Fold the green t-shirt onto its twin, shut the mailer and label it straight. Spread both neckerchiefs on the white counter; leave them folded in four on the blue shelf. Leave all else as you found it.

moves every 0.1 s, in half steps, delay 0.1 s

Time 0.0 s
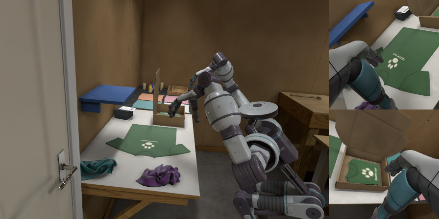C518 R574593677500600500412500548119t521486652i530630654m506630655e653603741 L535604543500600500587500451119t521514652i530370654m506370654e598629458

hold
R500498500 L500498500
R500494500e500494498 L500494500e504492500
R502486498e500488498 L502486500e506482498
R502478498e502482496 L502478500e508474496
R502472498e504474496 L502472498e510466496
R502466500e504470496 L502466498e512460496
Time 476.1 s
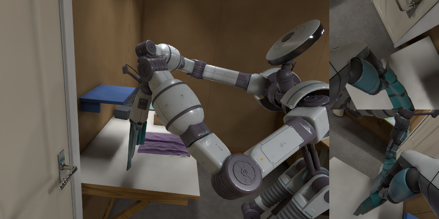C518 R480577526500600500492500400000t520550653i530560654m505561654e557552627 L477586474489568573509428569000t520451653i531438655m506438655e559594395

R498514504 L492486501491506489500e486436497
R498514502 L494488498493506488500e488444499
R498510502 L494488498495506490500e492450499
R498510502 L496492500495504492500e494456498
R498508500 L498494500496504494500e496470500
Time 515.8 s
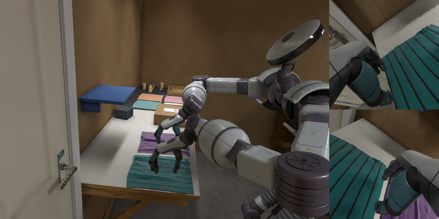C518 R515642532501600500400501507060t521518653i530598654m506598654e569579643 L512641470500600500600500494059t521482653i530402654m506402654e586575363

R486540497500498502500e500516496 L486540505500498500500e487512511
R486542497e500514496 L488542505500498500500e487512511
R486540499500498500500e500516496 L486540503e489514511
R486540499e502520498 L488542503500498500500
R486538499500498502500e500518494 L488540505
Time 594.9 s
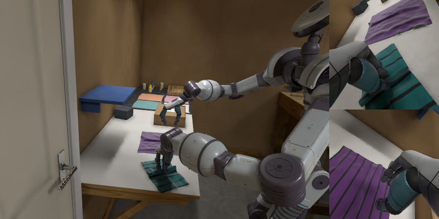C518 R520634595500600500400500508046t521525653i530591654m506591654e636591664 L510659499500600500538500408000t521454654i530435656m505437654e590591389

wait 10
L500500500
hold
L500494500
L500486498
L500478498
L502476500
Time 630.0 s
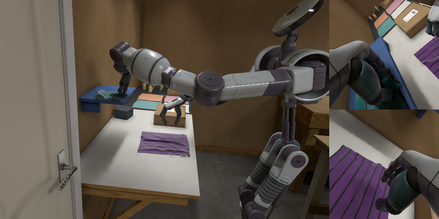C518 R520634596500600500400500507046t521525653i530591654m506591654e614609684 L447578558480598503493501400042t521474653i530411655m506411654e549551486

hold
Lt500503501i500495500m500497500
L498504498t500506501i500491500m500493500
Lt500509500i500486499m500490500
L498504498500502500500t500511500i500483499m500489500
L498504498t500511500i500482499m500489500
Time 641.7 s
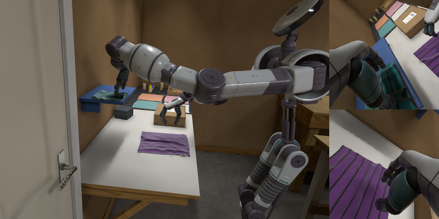C518 R520634596500600500400500507046t521525653i530591654m506591654e614609684 L445572549480598505491503400080t522492653i530392655m506389654e549548483

L501498490500498500500t500499500i500501500
L501500492500498500500t500497500i500502500
Lt500502500i500498500m500502500
hold
L500500500
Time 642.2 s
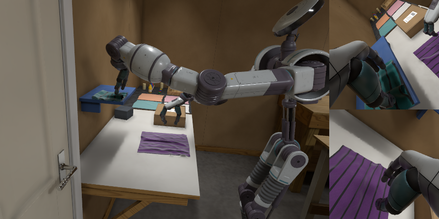C518 R520634596500600500400500507046t521525653i530591654m506591654e614609684 L446571546479598504492503400075t522489653i529395655m506393654e550548481

hold
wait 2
L502508500
L504516498
L504522496500502500500
L506522496
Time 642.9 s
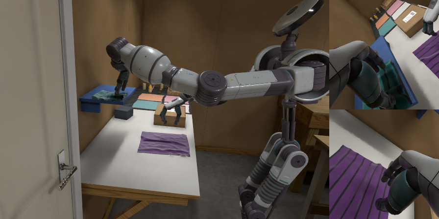C518 R520634596500600500400500507046t521525653i530591654m506591654e614609684 L446574546479598504492503400076t522490653i530394655m506393654e550550480

L506522496
L504520496500502500500
L502510498
hold
hold
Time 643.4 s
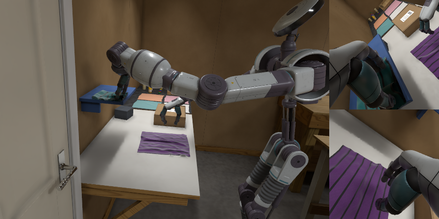C518 R520634596500600500400500507046t521525653i530591654m506591654e614609684 L447578545479598505491503400076t522490653i530394655m506393654e551553479

L500502500
hold
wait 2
L500502500
L500504500
L500506500
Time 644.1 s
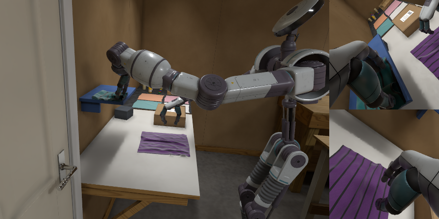C518 R520634596500600500400500507046t521525653i530591654m506591654e614609684 L447578545479598505491503400076t522490653i530394655m506393654e551553479

hold
L500504500
L500504500
L500506500
L500506500
hold
Li501500500
hold
L500504500
hold
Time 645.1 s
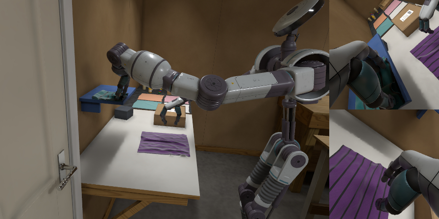C518 R520634596500600500400500507046t521525653i530591654m506591654e614609684 L447579546479598504491503400076t521491653i530394655m506393654e551553479

hold
hold
Lt501503500i500496500m500497500
L498504502t501507500i500492500m500494500
L498502506t501512500i500487499m500491500
L498502506t501516499i500485499m500489500
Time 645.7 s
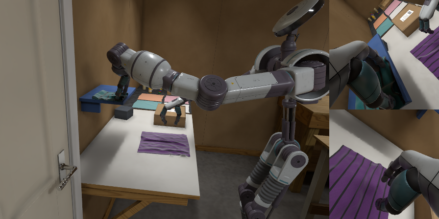C518 R520634596500600500400500507046t521525653i530591654m506591654e614609684 L447579546479598505491503400085t521494653i530388655m506389654e551554479

L498504506t501515499i500489499
L500502506t501511499i500496500
L500502506i500502500
L500504506502500498500t501500500i500503501m500501500
L500504506t500492502i500505501m500502500
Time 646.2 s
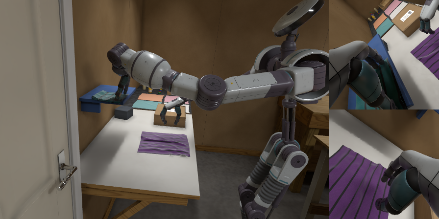C518 R520634596500600500400500507046t521525653i530591654m506591654e614609684 L447579548479598504491503400113t521512652i530378654m506380654e551554480

L498502506t500486503i500506502m500503501
L499504508t500484503i500507501m500503500
L499504508t501489502i500504501
L500506506
L498506504t501497500
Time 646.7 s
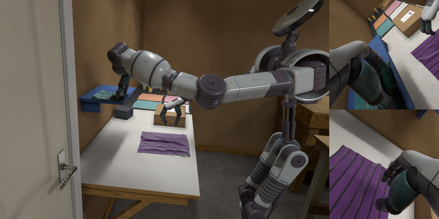C518 R520634596500600500400500507046t521525653i530591654m506591654e614609684 L447579549480598504491503400095t520500654i530385656m506384654e550553481

Lt501500500i500499499
Lt501501500i500498499m500499500
Lt501501500
hold
Lt501501499i500498499
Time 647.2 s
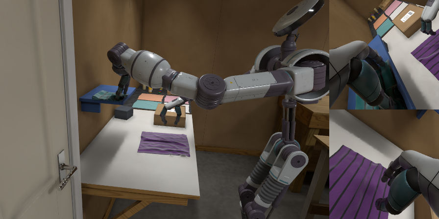C518 R520634596500600500400500507046t521525653i530591654m506591654e614609684 L447579550480598504491503400098t520502654i530384655m506383654e550553482

hold
L500504500500502500500i500499500
L500506500t501500500i500501500m500501500
L500506502500500502500
hold
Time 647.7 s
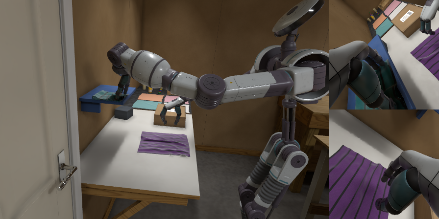C518 R520634596500600500400500507046t521525653i530591654m506591654e614609684 L447579550480598504490502401099t520502653i530383654m506383654e550553482

L500506500500500500500t501499500m500501500
L498506500
L498506500
Li500502500m500501500
hold
Lt501498500
Lm500501500
hold
Li500503501m500501500
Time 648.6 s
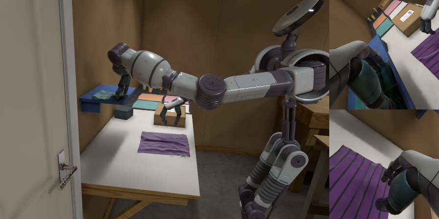C518 R520634596500600500400500507046t521525653i530591654m506591654e614609684 L447579550479598504490502400097t520502653i530383654m506386654e550554481

Lt501497501m500501500
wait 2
L498508500t501499500i500501500
L498508502t501502501i500497501m500496501
Lt501507500i500492500m500490500
L498508504498500500500t501508500i501491500m500488500
L498508506t502507499i501492499
L501508508t502505499i501495499
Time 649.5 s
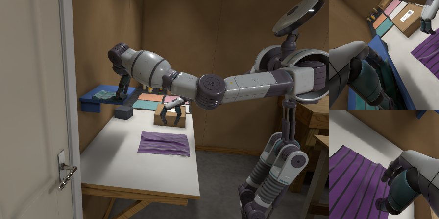C518 R520634596500600500400500507046t521525653i530591654m506591654e614609684 L447579550479598504490502400110t520507654i529376655m506377655e550553482

Lt502504499
L500506506i501497499
L498506504498498498500
Lt501498501i501500500
L500506502t500493502i500503501m500502500
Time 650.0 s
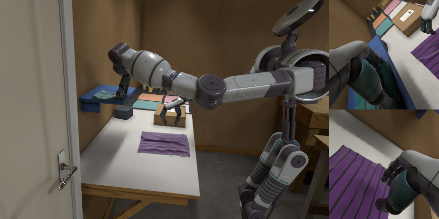C518 R520634596500600500400500507046t521525653i530591654m506591654e614609684 L447579551479598503491501400119t521513652i530373654m506374655e550553482

Lt500489503i500506502m500503500
Lt500489503i500506502m500504500
L498508500t501494502i500504501m500502500
Lt501498500i500502500
Lt501501500i500499500m500499500
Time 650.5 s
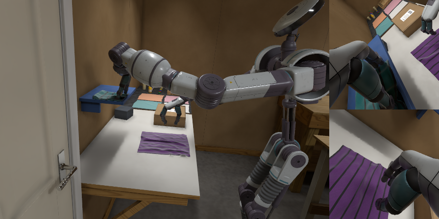C518 R520634596500600500400500507046t521525653i530591654m506591654e614609684 L448579551480598503491501400107t520505654i529377656m506377655e550553483

Lt501502500
Li501497499
Lt501502500m500499500
hold
Lt501502500
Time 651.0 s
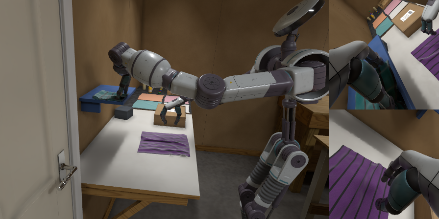C518 R520634596500600500400500507046t521525653i530591654m506591654e614609684 L448579551480598503491501400110t520507654i529378656m506376655e550553483

hold
hold
L498496498500500500500
L500488498498500500500
L502474498i500496499
L508462499
